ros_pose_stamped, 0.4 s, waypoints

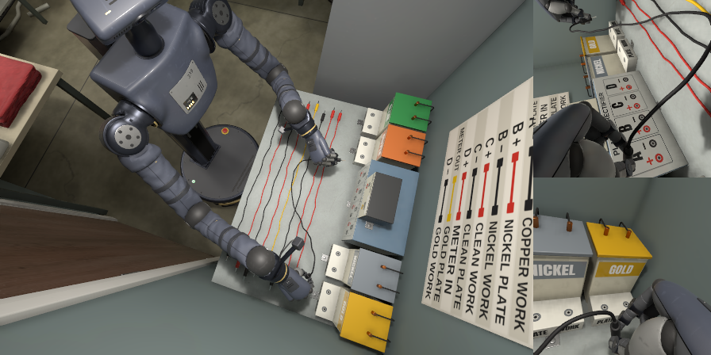R 692 -321 133, 22 24 -95, 89 -45 9, 0, tips 15 37 125, 17 59 127, 6 45 63, -10 43 56, -22 41 51. L 606 69 139, 74 34 -57, -41 91 1, 0, tips 15 -37 124, 18 -58 126, 6 -45 62, -10 -43 56, -22 -42 51. Base. Camera 573 -275 975, -17 20 -97, 88 48 -5
right_pose: {position: {x: 0.6917, y: -0.3213, z: 0.1327}, orientation: {x: -0.837, y: -0.522, z: -0.159, w: 0.044}}
right_gripper: {position: 0.0000}
right_thumb: {thumb_x: 0.0148, thumb_y: 0.0373, thumb_z: 0.1246}
right_index: {index_x: 0.0172, index_y: 0.0590, index_z: 0.1268}
right_middle: {middle_x: 0.0064, middle_y: 0.0453, middle_z: 0.0625}
right_ring: {ring_x: -0.0099, ring_y: 0.0432, ring_z: 0.0557}
right_little: {little_x: -0.0217, little_y: 0.0414, little_z: 0.0507}
left_pose: {position: {x: 0.6058, y: 0.0694, z: 0.1389}, orientation: {x: -0.186, y: 0.868, z: 0.100, w: 0.450}}
left_gripper: {position: 0.0000}
left_thumb: {thumb_x: 0.0148, thumb_y: -0.0371, thumb_z: 0.1242}
left_index: {index_x: 0.0178, index_y: -0.0585, index_z: 0.1262}
left_middle: {middle_x: 0.0064, middle_y: -0.0452, middle_z: 0.0624}
left_ring: {ring_x: -0.0101, ring_y: -0.0427, ring_z: 0.0557}
left_little: {little_x: -0.0219, little_y: -0.0418, little_z: 0.0508}
base: {forward: 0.0000, left: 0.0000, turn_left: 0.000}

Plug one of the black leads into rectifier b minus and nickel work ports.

right_pose: {position: {x: 0.7406, y: -0.3045, z: 0.0997}, orientation: {x: -0.845, y: -0.459, z: -0.246, w: 0.122}}
right_thumb: {thumb_x: 0.0195, thumb_y: 0.0673, thumb_z: 0.1111}
right_index: {index_x: 0.0216, index_y: 0.0276, index_z: 0.1109}
right_middle: {middle_x: 0.0064, middle_y: 0.0450, middle_z: 0.0630}
right_ring: {ring_x: -0.0100, ring_y: 0.0426, ring_z: 0.0559}
right_little: {little_x: -0.0212, little_y: 0.0412, little_z: 0.0509}
left_pose: {position: {x: 0.6645, y: 0.0045, z: 0.1093}, orientation: {x: -0.102, y: 0.882, z: 0.051, w: 0.457}}
left_gripper: {position: 0.0003}
left_thumb: {thumb_x: 0.0189, thumb_y: -0.0648, thumb_z: 0.1112}
left_index: {index_x: 0.0216, index_y: -0.0294, index_z: 0.1120}
left_middle: {middle_x: 0.0063, middle_y: -0.0447, middle_z: 0.0629}
left_ring: {ring_x: -0.0103, ring_y: -0.0425, ring_z: 0.0557}
left_little: {little_x: -0.0214, little_y: -0.0414, little_z: 0.0510}
